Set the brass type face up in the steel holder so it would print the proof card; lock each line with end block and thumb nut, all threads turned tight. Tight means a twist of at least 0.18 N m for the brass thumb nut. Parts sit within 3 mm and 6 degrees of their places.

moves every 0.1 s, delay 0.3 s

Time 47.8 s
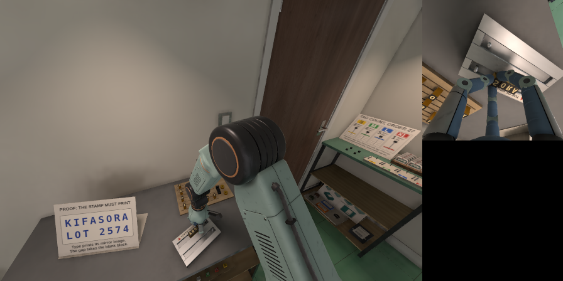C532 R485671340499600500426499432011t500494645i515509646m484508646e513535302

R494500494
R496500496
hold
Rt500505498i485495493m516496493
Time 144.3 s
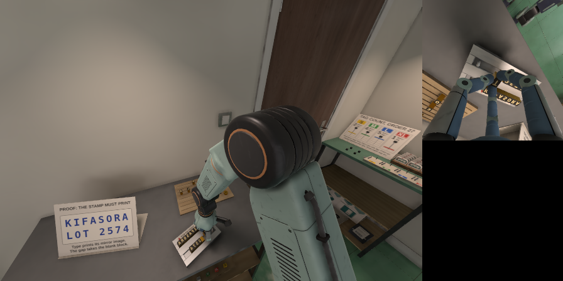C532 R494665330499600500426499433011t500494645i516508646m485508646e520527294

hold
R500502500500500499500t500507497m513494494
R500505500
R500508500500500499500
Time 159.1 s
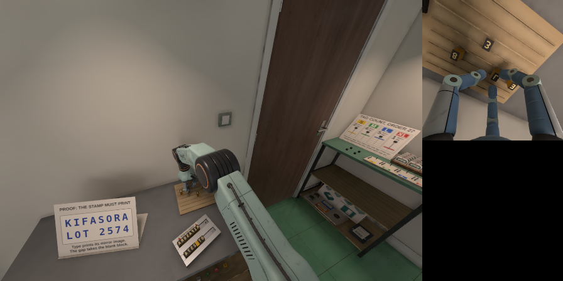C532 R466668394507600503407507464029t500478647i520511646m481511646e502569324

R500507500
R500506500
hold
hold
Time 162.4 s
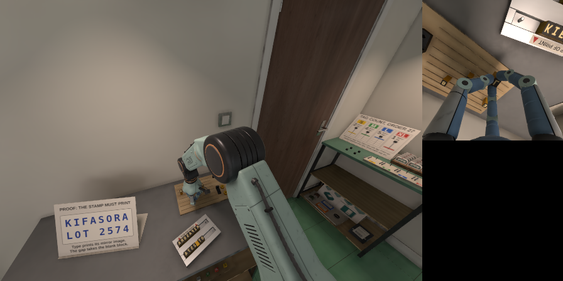C532 R480663361503600502415503447010t500494645i515508646m484508646e511541308

R521502453499493502500
R519503456499493501500t500506497i484496493m516495493
R515504465499494501500
R511504476499496500500
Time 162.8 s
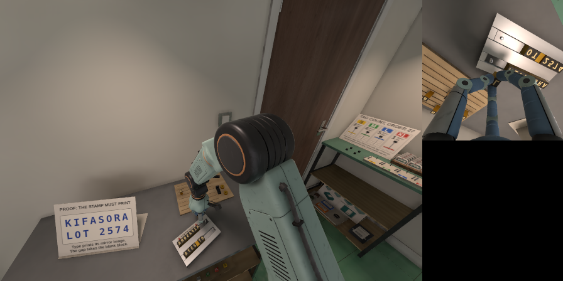C532 R489663340500600501422501438010t500494645i515508646m484508646e517530298

R507503487499498500500
R503501494
R500500498499500500500
hold
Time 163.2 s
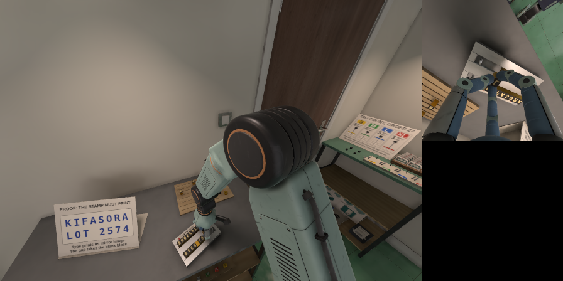C532 R493665331499600501425500433011t500494645i515508646m484508646e519527294

hold
Ri484495492m517495492
hold
hold
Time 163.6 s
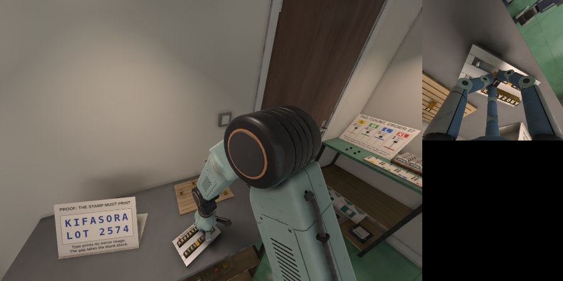C532 R493665330499600500425499433011t500494645i515508646m484508646e519527294

R501502501500499500500
R501505501499498501500
R501508501
R501509500
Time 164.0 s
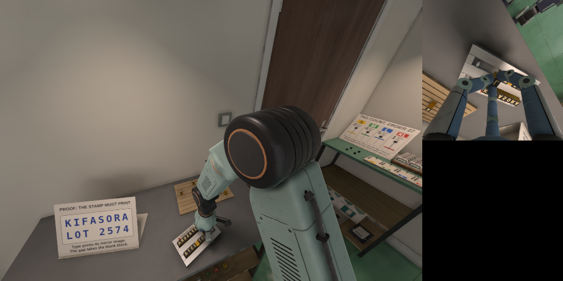C532 R494665330499600500426499433011t500495645i515508646m484508646e519527294

R500509500t500505498m516496492
R500508500
R500506500
R500505500
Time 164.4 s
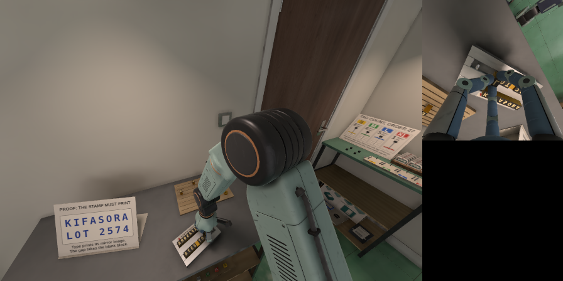C532 R494669330499600499427498432011t500494645i515508646m484508646e518529297

R499503499t500504497
R498501498i484496492
R498500498m517496492
R499500498t500504498
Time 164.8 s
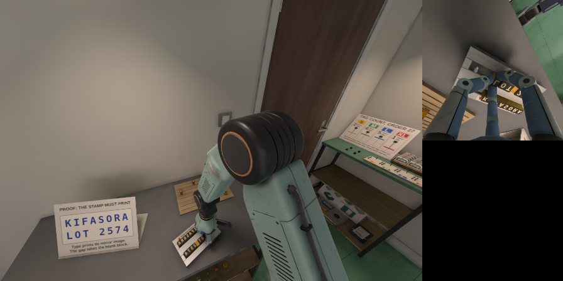C532 R494671330498600499427498432011t500494646i515508646m485508646e517531298

R499500499
hold
hold
Rt500503498i488497494m512496494
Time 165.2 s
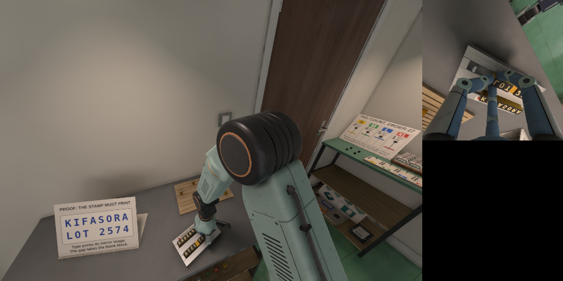C532 R493671330498600499427498432011t500494645i515508646m484508646e517531298

Rt500501499i496499498m505499498
Rt500499500i501501500m499501500
Rt500497500i502502500m497502500
Rt500495500i504503500m496503500
Rt500486501i507505500m493505500
Ri505503500m496503500
Ri500500501m501500500
Ri497499500
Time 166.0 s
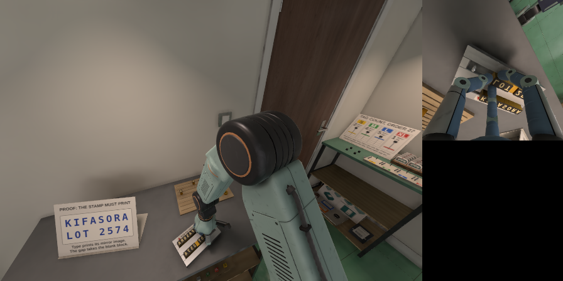C532 R493671330498600499427498432020t500489645i519510646m481510646e517531298

hold
hold
R500495501
R500490502
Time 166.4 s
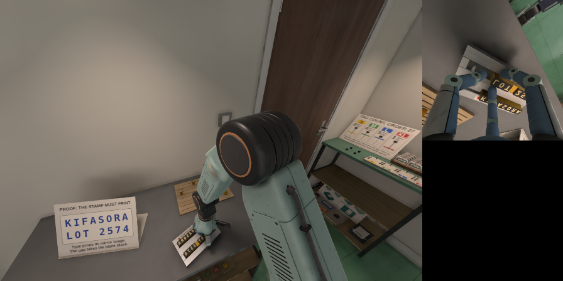C532 R493671330498600499427498432029t500478646i520512647m480511646e517531298

R501486508500502500500
R502484517500504500500
R504487531500507499500
R505492543501510499500
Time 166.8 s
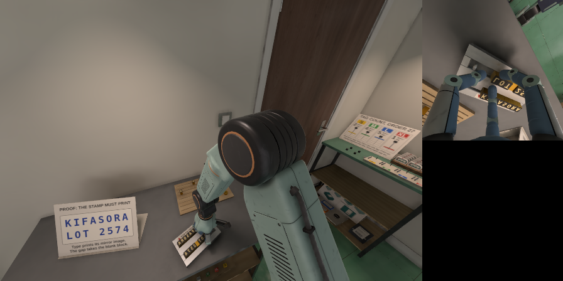C532 R493668330498600499426498432028t500478646i519512646m480511646e518529296

R506497552501512499500
R507500557502514499500
R507501559502514499500
R507500558502514499500
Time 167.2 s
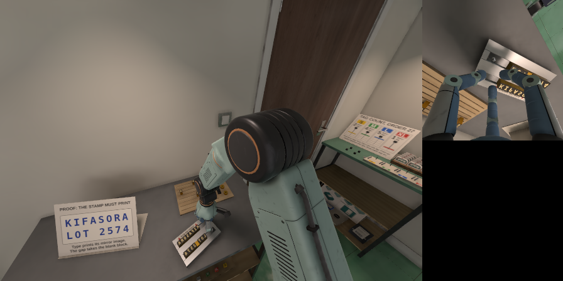C532 R495663345499600500419499442028t500478646i519512646m480511646e520531301

R507500558502514499500
R507500560503514499500
R507500560503513499500
R507500558502513499500
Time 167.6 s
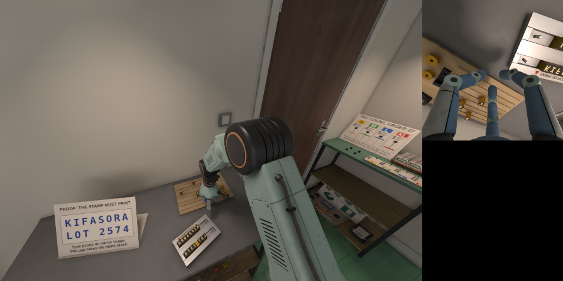C532 R499663374501600501407501463028t500478646i519512646m480511646e521541313

R507502558502514499500
R506504558503514500500
R506506553503513500500
R505507547503511500500
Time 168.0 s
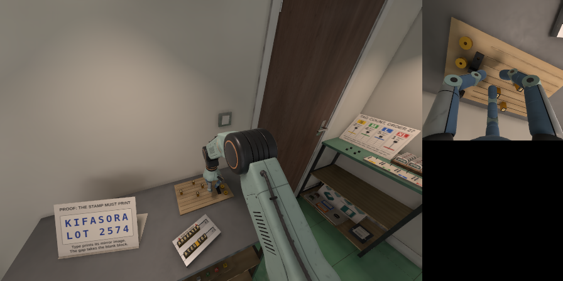C532 R502664399503600503402504482028t500478646i519512646m480511646e522556326

R504507535503508500500
R502506523502505500500
R500504512
R500502505501501500500
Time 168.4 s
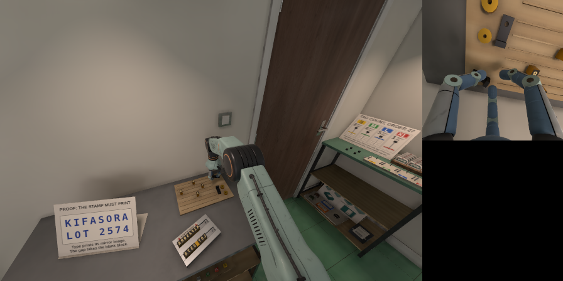C532 R504666419504600506400504499028t500478646i519512646m480511646e523576335

hold
hold
hold
R499502502
